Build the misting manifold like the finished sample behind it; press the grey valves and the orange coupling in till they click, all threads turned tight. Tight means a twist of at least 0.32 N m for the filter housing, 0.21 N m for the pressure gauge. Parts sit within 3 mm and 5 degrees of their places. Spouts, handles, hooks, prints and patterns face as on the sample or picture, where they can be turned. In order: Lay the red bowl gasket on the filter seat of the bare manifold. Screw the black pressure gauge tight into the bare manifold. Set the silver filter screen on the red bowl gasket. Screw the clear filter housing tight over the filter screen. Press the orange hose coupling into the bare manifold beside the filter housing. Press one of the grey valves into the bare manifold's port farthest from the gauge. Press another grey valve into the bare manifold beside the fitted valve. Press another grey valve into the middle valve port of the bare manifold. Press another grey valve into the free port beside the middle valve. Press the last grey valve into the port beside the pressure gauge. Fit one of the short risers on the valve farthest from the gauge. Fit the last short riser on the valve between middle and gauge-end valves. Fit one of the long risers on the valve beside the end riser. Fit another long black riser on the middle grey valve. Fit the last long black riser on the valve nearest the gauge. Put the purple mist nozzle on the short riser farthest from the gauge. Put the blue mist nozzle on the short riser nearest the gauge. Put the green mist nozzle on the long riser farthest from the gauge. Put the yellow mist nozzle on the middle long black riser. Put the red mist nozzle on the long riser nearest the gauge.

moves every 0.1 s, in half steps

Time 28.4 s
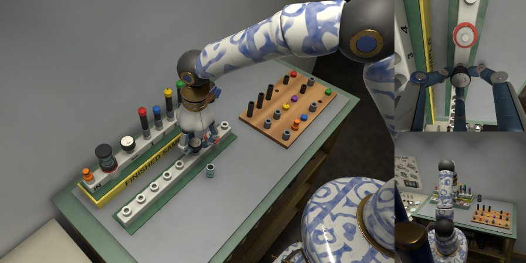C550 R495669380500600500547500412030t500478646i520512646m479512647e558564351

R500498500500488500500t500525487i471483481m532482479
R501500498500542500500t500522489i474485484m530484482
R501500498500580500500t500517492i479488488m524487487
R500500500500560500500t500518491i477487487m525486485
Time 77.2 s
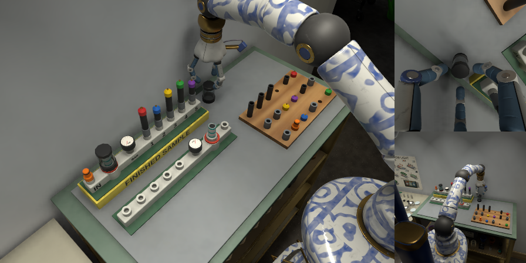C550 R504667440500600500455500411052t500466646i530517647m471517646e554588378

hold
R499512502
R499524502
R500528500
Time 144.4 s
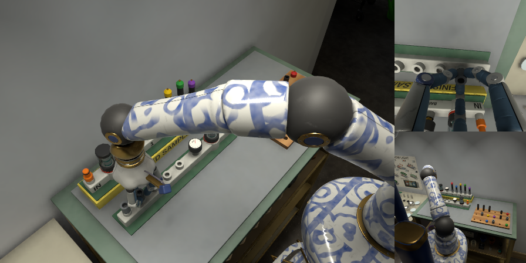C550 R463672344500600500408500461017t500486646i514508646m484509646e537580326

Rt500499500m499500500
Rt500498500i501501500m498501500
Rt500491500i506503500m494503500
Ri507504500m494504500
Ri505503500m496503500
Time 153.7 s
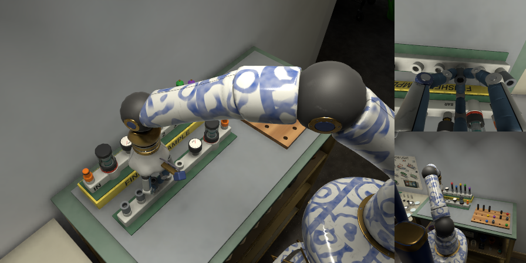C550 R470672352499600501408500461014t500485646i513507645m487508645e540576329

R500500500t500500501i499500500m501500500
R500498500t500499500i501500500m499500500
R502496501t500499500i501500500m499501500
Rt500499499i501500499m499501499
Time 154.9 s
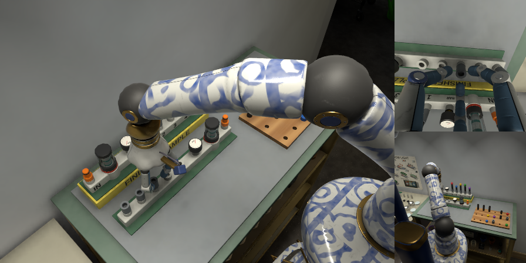C550 R471666352500600500408500461033t500476646i521513647m479512646e542574329

R558456527
R580472537500502500500e554448502
R591490541e554452505
R593502542499502497500e553460511
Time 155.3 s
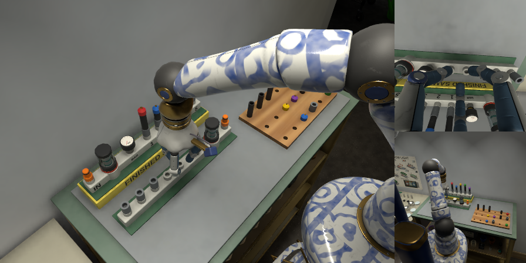C550 R488661361499600500407499462033t500475646i521513647m479512646e553563330

R596504546499502497500e552464513
R594504545
R593506547501502498500
R594506549501504498500
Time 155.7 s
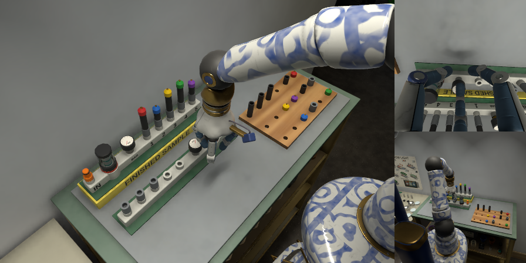C550 R509662371500600500407500464033t500475646i521513647m479512646e565556333

R593506551
R592506553
R589506554501502498500
R587506557
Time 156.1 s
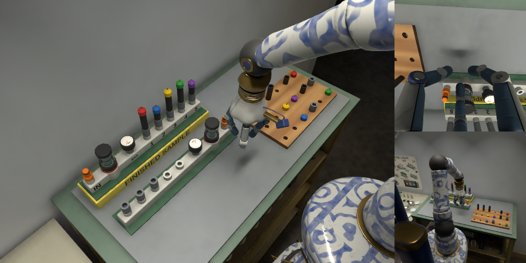C550 R526663381499600500406500465033t500475646i521513647m479512646e574551337

R587506557501502498500
R585506561
R584504563500502500500
R584506563e509502521
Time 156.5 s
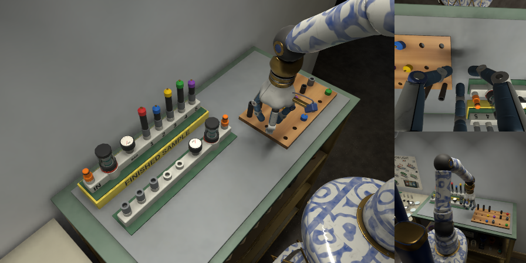C550 R547665396499600500406499466033t500475646i521513647m479512646e580550342

R584506563501502498500
R583506562
R583506564501504498500
R583506564
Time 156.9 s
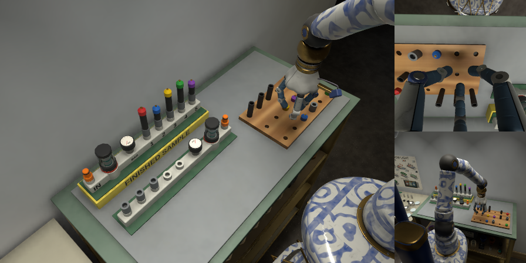C550 R565666410499600500405499468033t500475646i521513647m479512646e582551348

R584508563501502498500
R583514562501502498500
R577522559
R556538543
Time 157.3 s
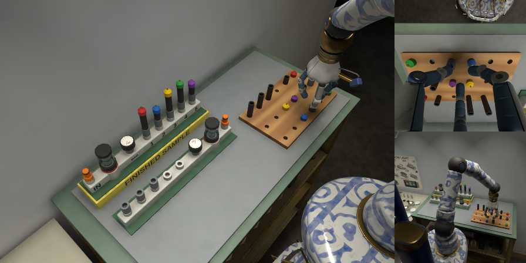C550 R582670423500600499405499469033t500475646i521513647m479512646e583555359

R534548526503502499500
R515544510
R504534502
R500518500
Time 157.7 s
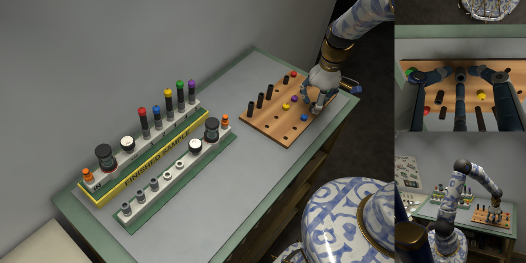C550 R585679425500600500405500470033t500475646i521513647m479512646e582559366

hold
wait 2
R500500500t500502500i498498500m502499500
Rt500504500i496497500m504498500
Rt500504500i496497500
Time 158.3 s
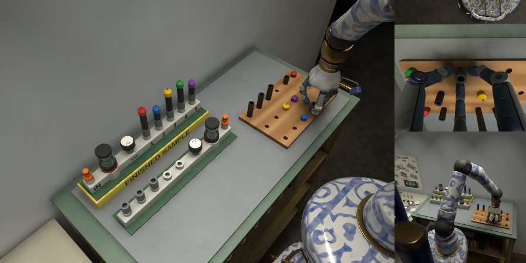C550 R585679425500600500405500470030t500477646i520511647m480511646e582559367

Rt500504500i495498500m504498500
Rt500504500i495498500m504498500
Rt500504500i495498500m504498500
Rt500504500i495497500m504497500
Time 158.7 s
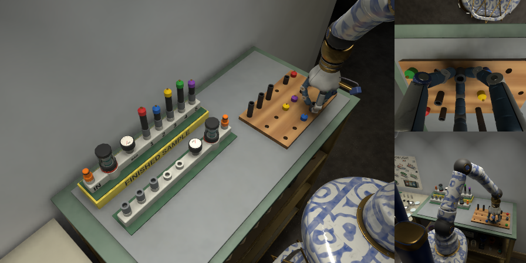C550 R585679425500600500405500470021t500482646i515509647m484509647e582559367

Rt500504501i500500499m500500499
Rt500505498i492495496m508496496
Rt500510494i485491490m515492491
R500498500t500515491i479487486m521488487
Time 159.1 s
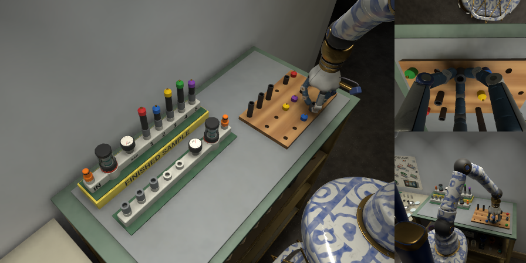C550 R585679425500600500405500470017t500484647i514508647m485509646e582559367

R500484500i480488487m520489488e496496491
R497468496t500514493
R483454486t500509495i487492493m514493493
R464448473
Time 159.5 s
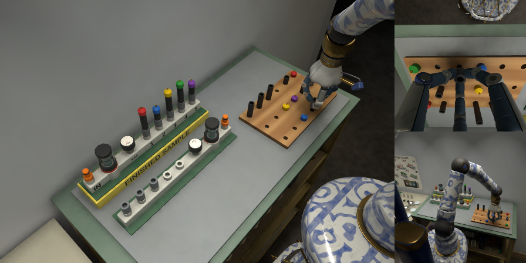C550 R585674424500600500405500470015t500484646i513508646m486508646e582557362

R439458457498498499500t500510495i486492492m515493492
R420472442498496499500t500512494i484491491m517492491
R411484437t500514493i482489489m519491489
R409490436499498502500t500512494i484490491m517492491
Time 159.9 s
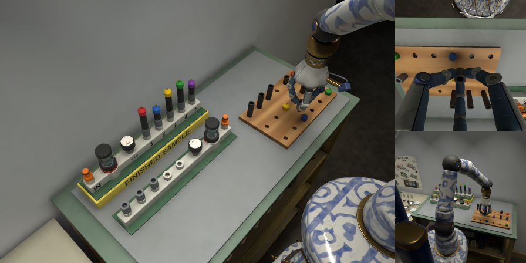C550 R568666412501600501405501468015t500484646i513508646m486508646e582552351

R410492435499498502500t500509496i487492493m514494493
R410492435t500510495i485492492m515493492
R409492436499498502500e482498467
R409490436t500512494i483491490m516492491
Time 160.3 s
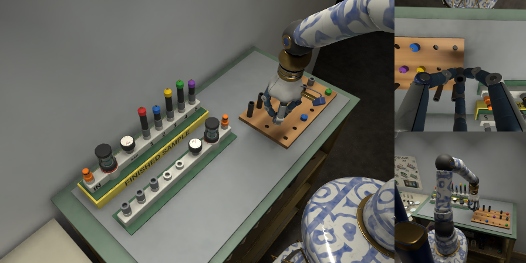C550 R549664398500600501406500467016t500484646i513508646m486508646e580551343

R408490435497496501500t500510495i485492492m514493493
R409490438i486492492
R407492442t500511495i484491491m516492492
R407492442499498502500t500513494i483490490m518491490
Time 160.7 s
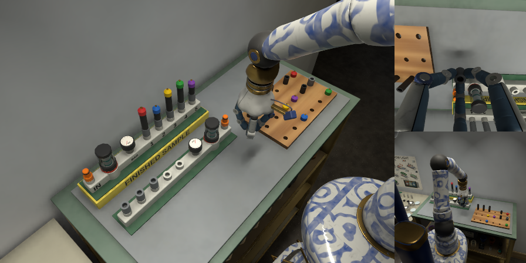C550 R531663386500600500406500465016t500484645i513508646m486508646e574552338

R405492445t500514493i481489488m520490489
R403492449499498502500
R399492451499496502500
R402492455e448528483
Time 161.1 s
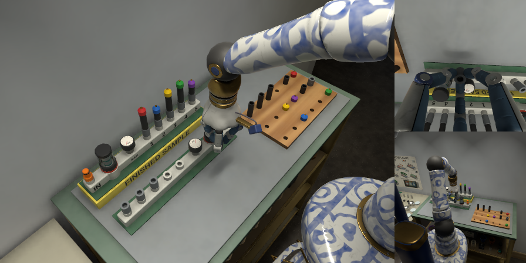C550 R507661373500600500407500463015t500485645i513508646m486508646e565556335

R399492456
R398494457500498500500
R405504461499496502500
R415516467
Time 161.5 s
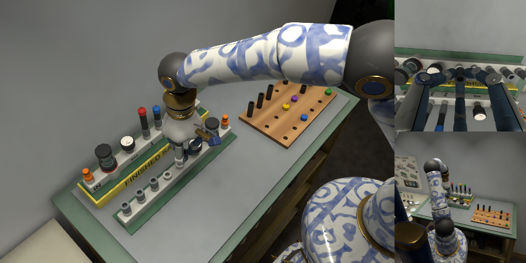C550 R488660365501600500407501462015t500485645i513508646m486508646e552564332

R442528477
R472536489
R490524497t500512494i484490490m517492490
Rt500509496i487492493m514494493
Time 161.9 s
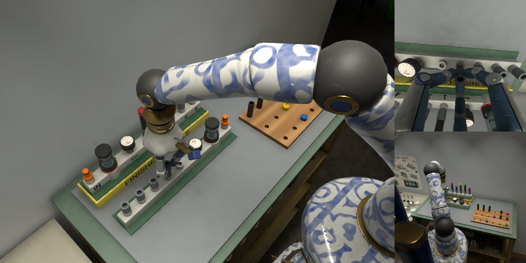C550 R477666360500600500408500461015t500485645i513508646m486508646e546570331

hold
hold
hold
R500506500t500512494i484491491m516492491
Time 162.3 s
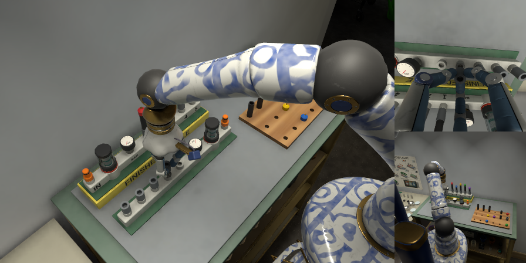C550 R477666360500600500408500461016t500484646i514508646m486508646e546570331

R500510500t500513494i482490490m518491490
R500512500t500513493i482490489
R502512501m518491489
R502514501i482490489
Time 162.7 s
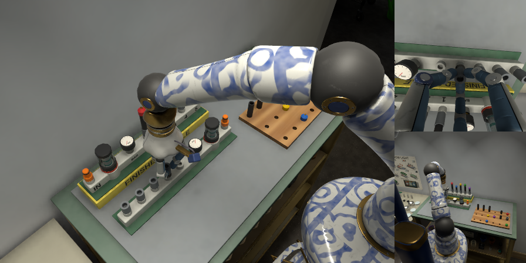C550 R477668360500600500408500461015t500485646i513508646m486508646e545571332

R500518500
R500524500t500514493i480489488m519490489
R500528500t500516492i478487486m522489487
R502524501t500518490i476486483m524488484
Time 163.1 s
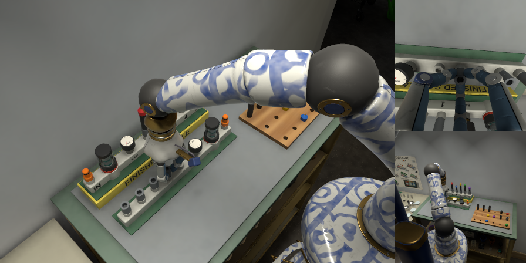C550 R477672360500600500408499461015t500485645i513508646m486508646e544572332

R502524501i475485482m524486483
R499524502
hold
hold
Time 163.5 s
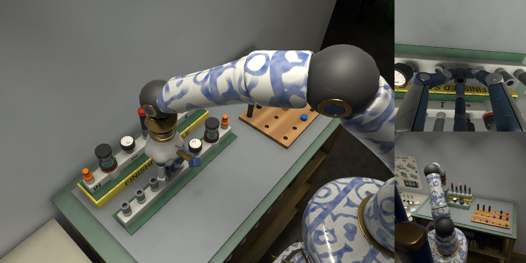C550 R477672360499600500408499461014t500485645i513507645m487508645e544572332

R502510501t500514493i481489488m519489489
R502500501t500505498i493496497m507496497
R499498502501500498500t500499500i501500500m501500500
R499498502t500499500i501500500m499500500
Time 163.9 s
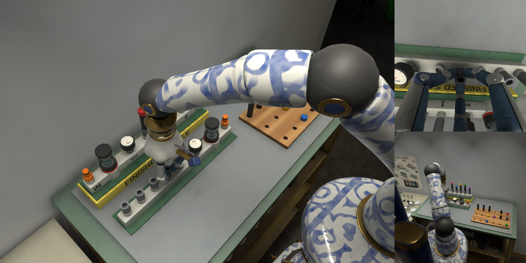C550 R477672360500600500408500461016t500484645i514508646m486508645e544572332

Rt500498500i501500500m499501500
R502498501t500498499i501501499m499501499
Rt500495500i504503500m496502500
Ri506504500m494503500
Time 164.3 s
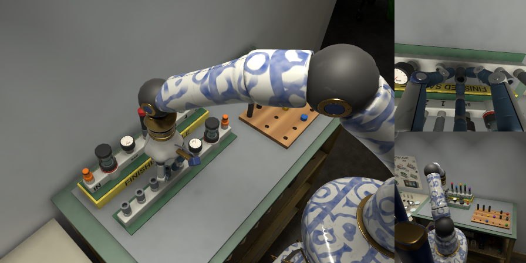C550 R477671360500600500408500461024t500479645i517510646m483510645e544572332

R500496500t500496501i505503501m495503501
R500478500t500497501m497502501
R502456501e511486492
R511432509e523476495
